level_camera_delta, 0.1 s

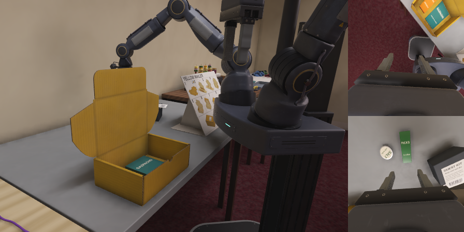R -228 255 1171, 1 100 -1, 52 0 85, 63. L 132 14 537, 0 100 0, -16 0 99, 70. Base. Camera 396, 1 28 96, 100 -5 0

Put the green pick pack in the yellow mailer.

R468523525500500501500 L500500500 B500500500
